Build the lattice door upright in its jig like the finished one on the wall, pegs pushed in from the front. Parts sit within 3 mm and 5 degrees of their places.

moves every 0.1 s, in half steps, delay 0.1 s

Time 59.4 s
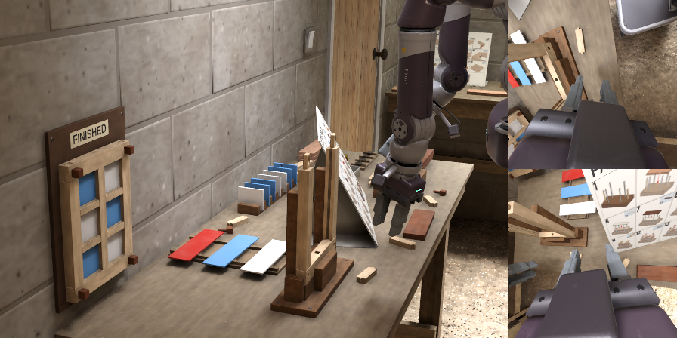C516 R578612699439579492515522596048e622501703 L568635632487596523564526428034e584511620

R567454608520500466500e586432565
R565454607520500461500e589442550
R565454607516502460500e582456540
R563452609512506459500e569464533
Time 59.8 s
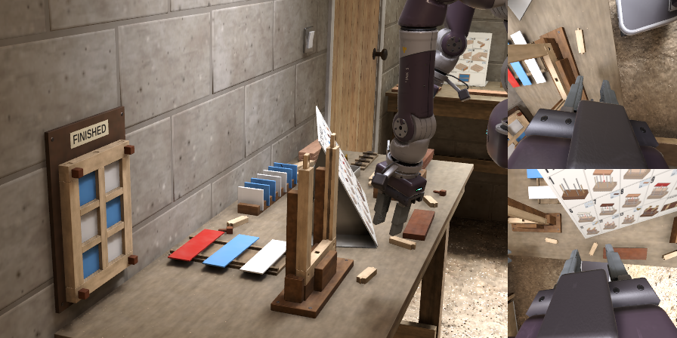C516 R592602721460592501517506598048e638487718 L569635632487596523564526428034e584511620

R564450611506510461500e558476530
R563448617500512463500
R564450613497516468500
R560452604494520472500
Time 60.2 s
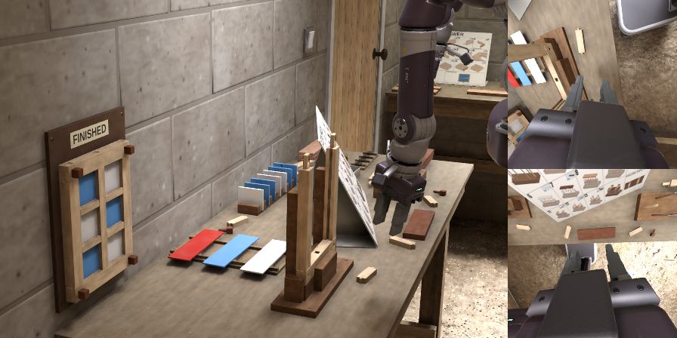C516 R605592743485599504524499597048e651481724 L569635632487596523564526428034e584511620

R554456589494520479500
R542464571496518485500
R526478541497512490500
hold
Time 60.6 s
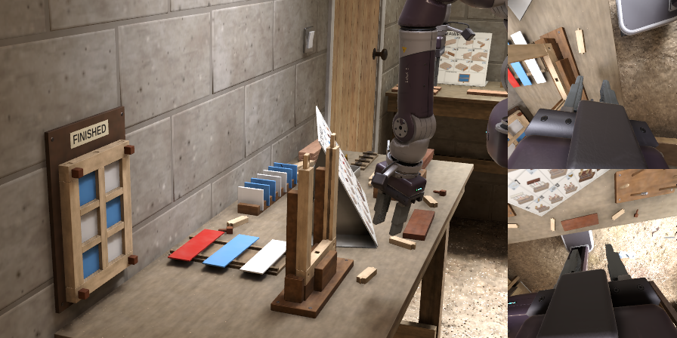C516 R615584760498600500536501593048e656480729 L569635632487596523564526428034e584511620

R503498503
hold
hold
hold
B500498500
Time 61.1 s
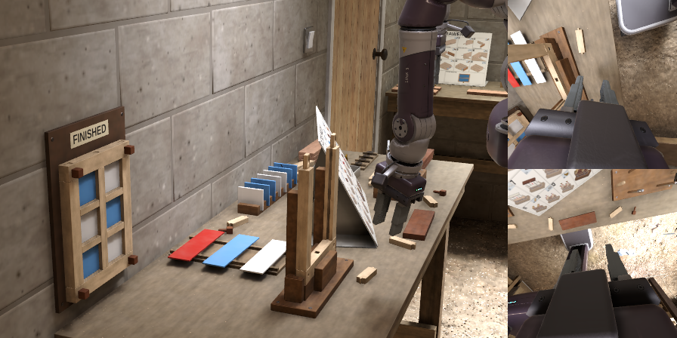C516 R615583761500600500537500593048e655480730 L569635632487596523564526428034e584511620

B502493500
B505486500
B507477500
R502502508 B509469500
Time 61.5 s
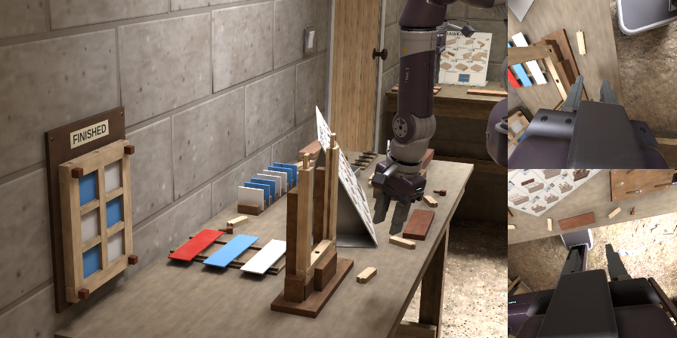C516 R616583763500600501537500593048e656480733 L569635634486596524564527428034e584511623

B511462499
L503498503 B514456499
B515450499
B517445500
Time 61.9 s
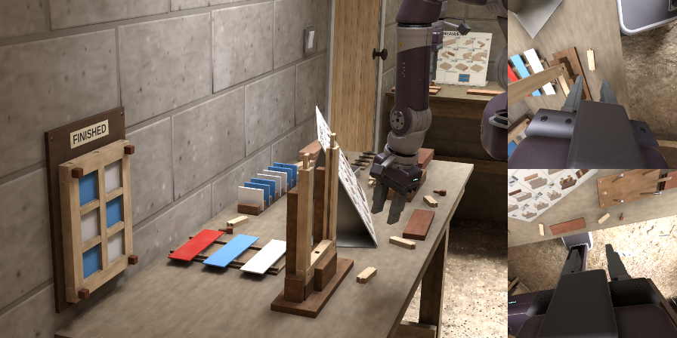C516 R617583780500600500537500593048e657480749 L571635651487596523564526428034e586511640

B518441500
B519437499
B519434499
B520432499
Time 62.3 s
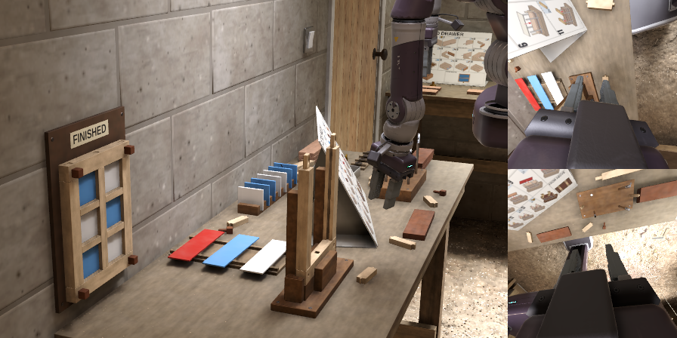C516 R620583806500600500538500593048e660480775 L573635678487596523564526428034e588511666

B521432499
B521432499
B521431500
B520434500
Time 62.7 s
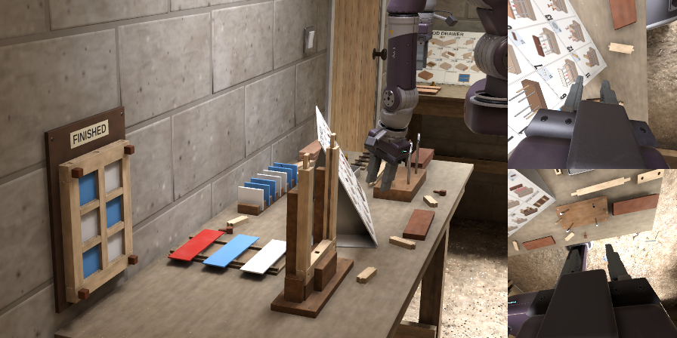C516 R623583837500600500538500593048e663480805 L576635708487596523564526428034e591511696

B519436499
B518440499
B516445499
B515449500
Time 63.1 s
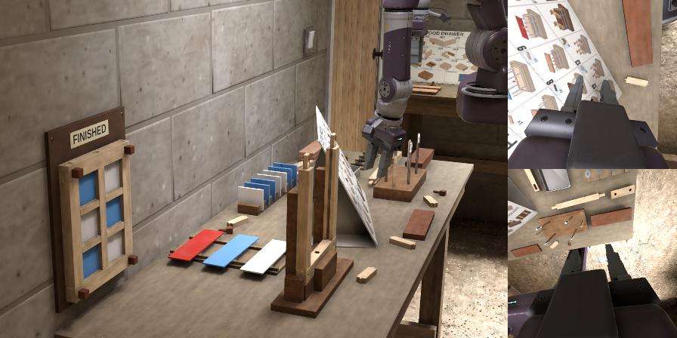C516 R626584866500600500538500593048e666480834 L578635738487596523564526427034e593511725

B513456500
B511463500
B509469499
B507477499
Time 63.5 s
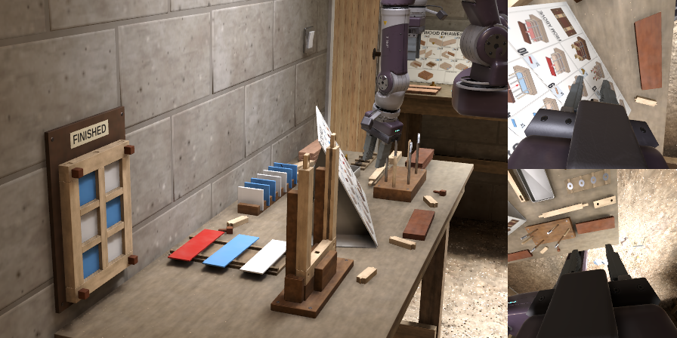C516 R628584887500600500538500592048e668480854 L580635758487596523564526427034e595511745

B505485500
B502493500
hold
hold
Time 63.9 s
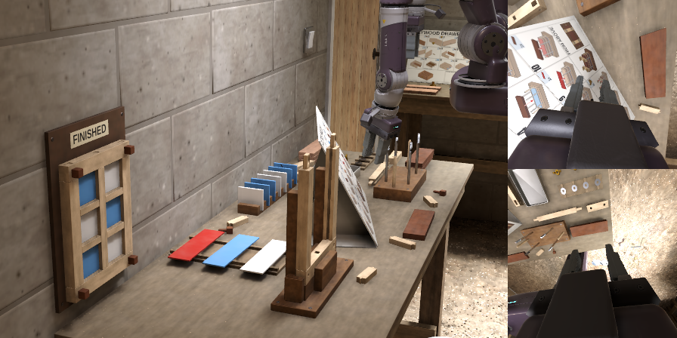C516 R629584894500600500538500592048e669480862 L581635766487596523564526427034e596511753

hold
hold
hold
L497480536497500505500
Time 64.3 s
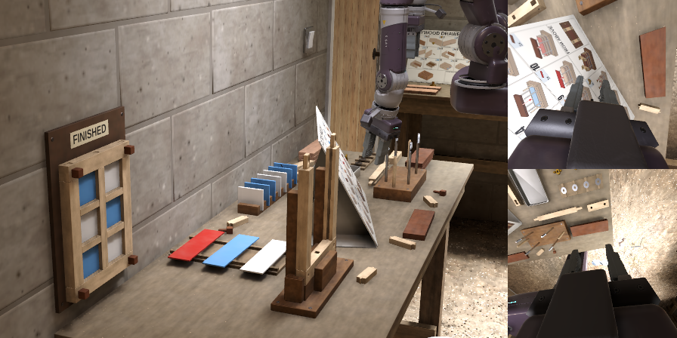C516 R629583893500600500538500592048e669480862 L581635765487596523563526427034e596511753

L492464571496498509500
L485456597498490517500
L478456610504480522500
Re500498500 L473462613515470525500e578496564
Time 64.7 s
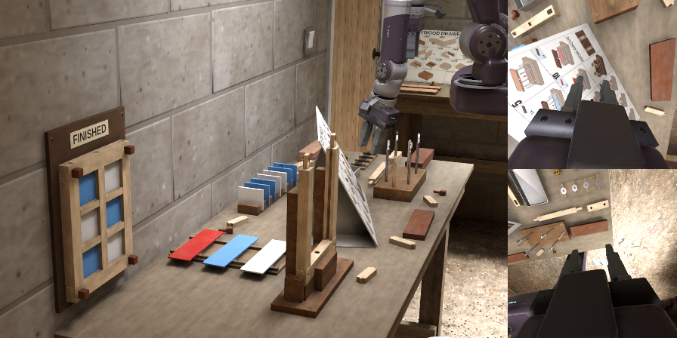C516 R629584893500600500538500592048e669480862 L579629778479596521564529429034e604506765

L470468608523462525500e548504553
L465478599527454513500e515506554
L464486595527448501500
L469492590527446486500
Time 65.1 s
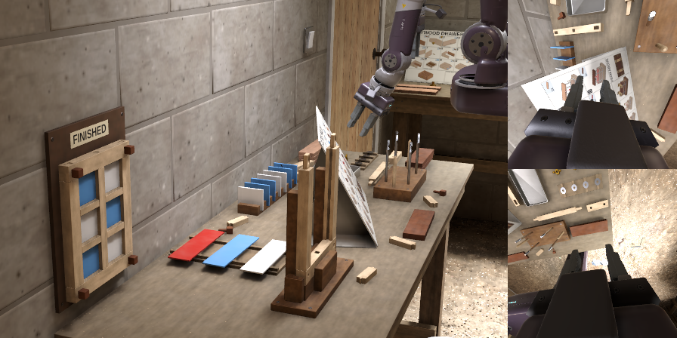C516 R629583893500600500538500592048e669480862 L573623801459588524575547453034e615506777

L474496580526446474500
L475498573523446471500
L474502571521444469500
Re500498500 L474506570519444470500e479524535
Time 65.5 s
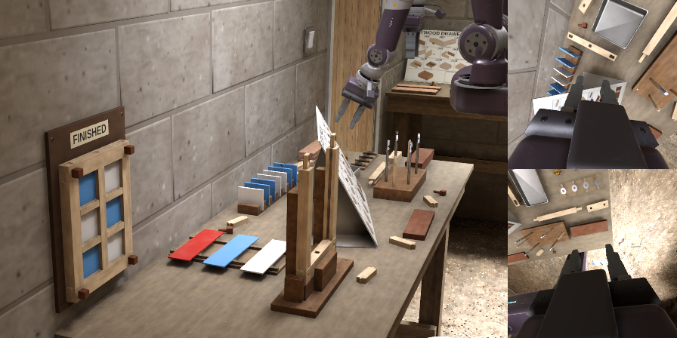C516 R629584894500600500538500592048e669480862 L566622818463590524592539496034e613508787

L473508568517442472500e477530535
L471510566514440475500e476532540
L468516565511440478500e470538543
Re500500500 L463522562508438485500e477550544
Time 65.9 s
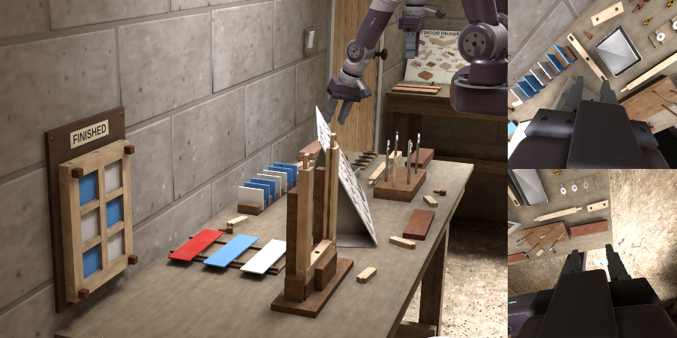C516 R629584893500600500538500592048e669480862 L560624833473594521590517539034e607514795

L458530559509436493500
L452540553509436502500
L450548543508438506500
L448558537510436506500
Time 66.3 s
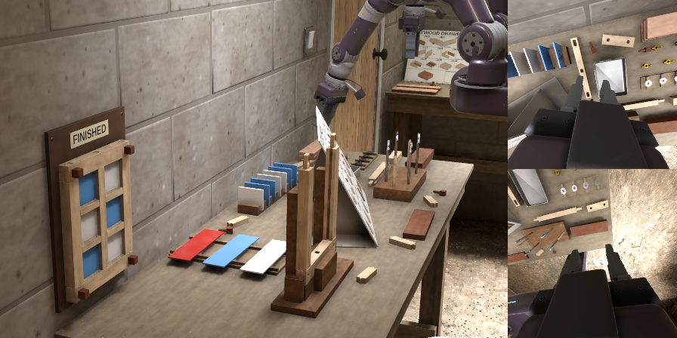C516 R629584894500600500538500592048e669480862 L551631846472595514564508577034e603527805

L448568531510436508500
L451576526511442509500
L456582522511450509500
L472574512508466508500
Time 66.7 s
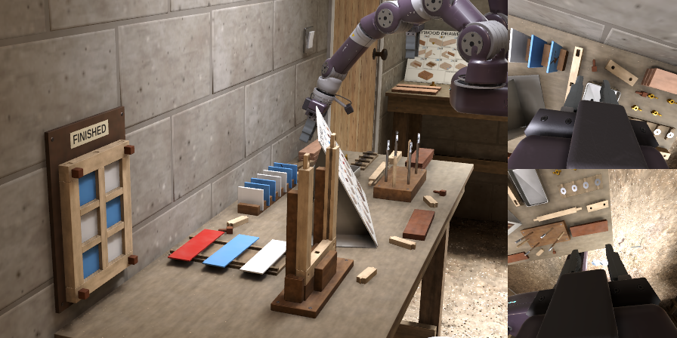C516 R629584894500600500538500592048e669480861 L540645853464593505523504597034e599548812

L488560503506484507500
L498534499
hold
hold
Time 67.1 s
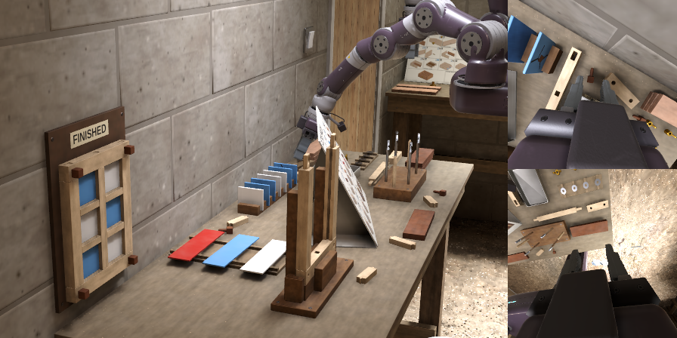C516 R629584894500600500538500592048e669480861 L536658855460592502506500600034e598564814

L501498498500500500500
hold
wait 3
L501498496
L500498494
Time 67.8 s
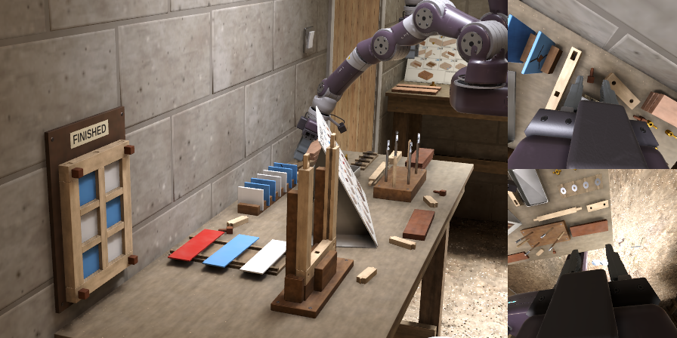C516 R629584894500600500538500592048e669480862 L536658855460591502506500600034e598564814

hold
hold
hold
L499526498500498500500
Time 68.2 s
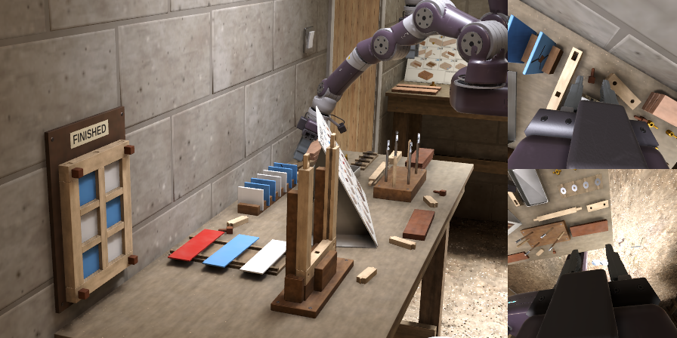C516 R629584894500600500538500592048e669480862 L536658855460592502507500600034e598564814

L499554496500496500500
L500562494
L501550496
L501534498
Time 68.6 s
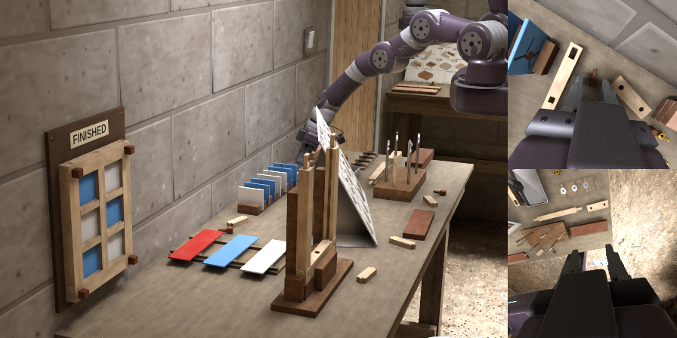C516 R629584894500600500538500592048e669480862 L536669854460592501505501600034e598573814

L502520499
L502510499
hold
hold
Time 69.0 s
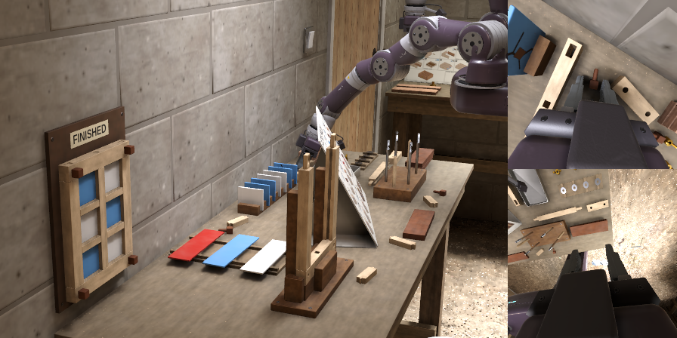C516 R629583893500600500538500592048e669480862 L536672855459591502505500600034e598579814

hold
L501504498
L501500498500500500466
hold
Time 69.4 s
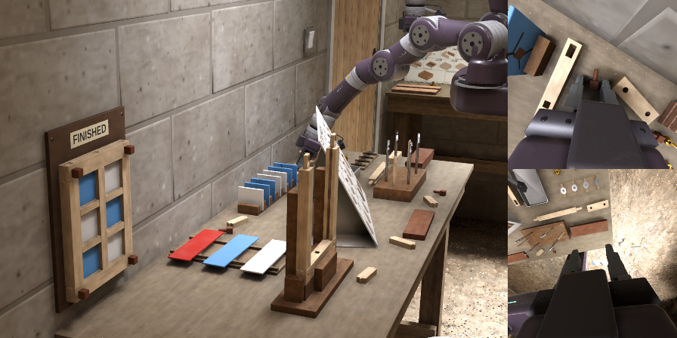C516 R629584893500600500538500592048e668480862 L536672855460592502505500600034e598579814

hold
hold
hold
hold
L505470496500502500500
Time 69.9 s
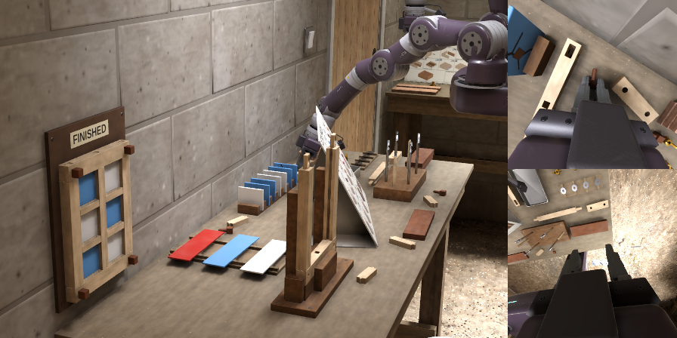C516 R629584894500600500538500592048e669480862 L535672855460591502505500600015e598579814

L507434496498506499500
L517400493496514495500
L530386488493524491500
L539380483491532490500
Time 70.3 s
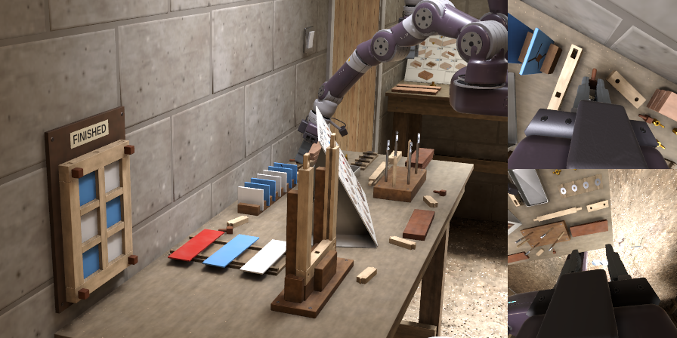C516 R629584894500600500538500592048e669480862 L538658854461592504513501599015e598565814

L545380481491536490500
L548386472490538488500
L551392461490540488500
L554406440492540488500
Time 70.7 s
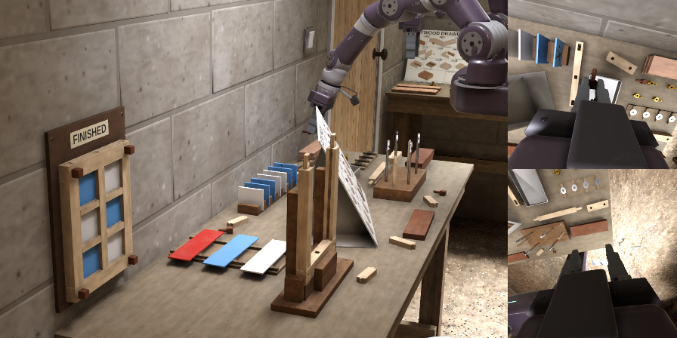C516 R629584894500600500538500592048e669480862 L547634849469595508539506592015e602537809

L556426418494538487500
L553446400494536487500
L550462389496534487500
L548478381499530488500
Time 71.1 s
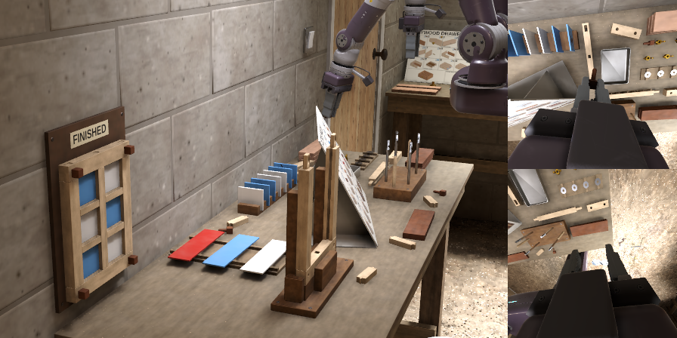C516 R629584894500600500538500592048e669480862 L558619832479597512563505577015e607515797

L545488376501528489500
L543498372502524493500
L543504372505520495500
L542508374507514496500
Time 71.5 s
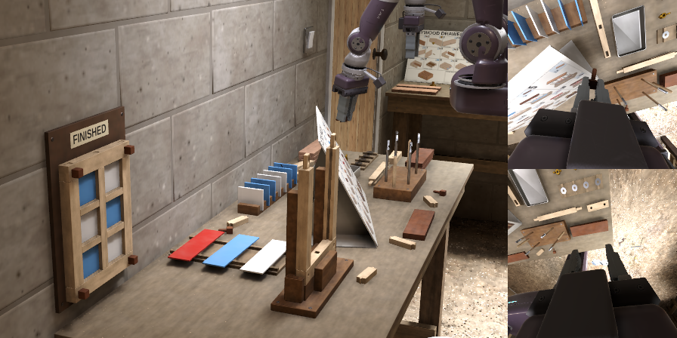C516 R629584893500600500538500592048e668480862 L567618806487598517577499564015e611506781

L539510371508508498500e523496427
L535510372507500502500e517494433
L535512372507494504500e512496432
L533514373508488508500e511500433
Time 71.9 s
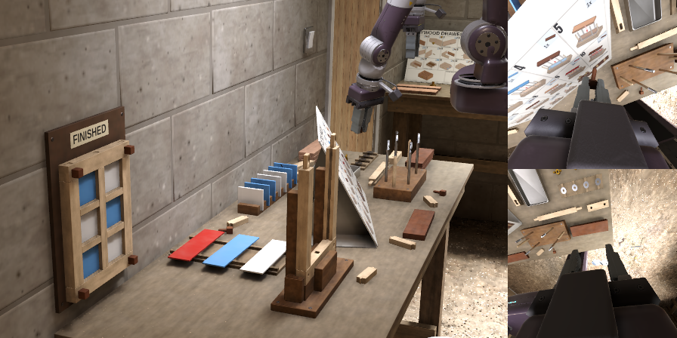C516 R629583893500600500538500592048e668479862 L574620779488596525579495561015e617505765

L529514374507482509500e508504429
L523516371505478511500e503508429
Re503506497 L519520372503476512500e495510422
L514522370499474511500e496518418
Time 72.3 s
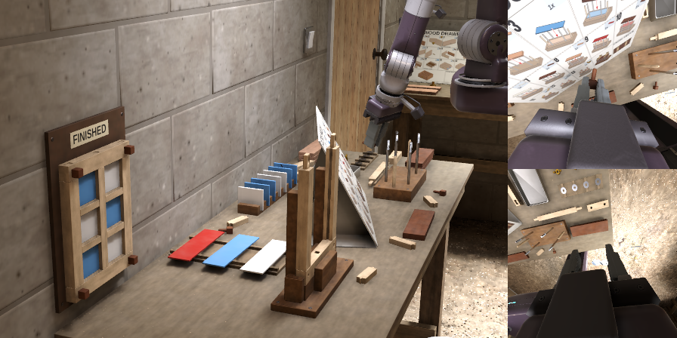C516 R629583893500600500538500592048e668479862 L579623752477593529571496570015e618506750

Re503500497 L509524369498474509500e508528423
L504528370498474507500e508534425
L500532371497472503500e503538427
L492534374498472501500
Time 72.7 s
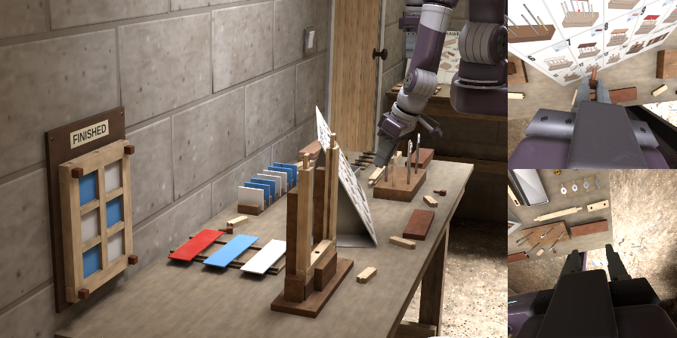C516 R629583893500600500538500592048e669480862 L580629725467591524557499582015e618512733

L485536371498474501500
L479540371498480501500
L475544372498484501500
L470546376496486501500
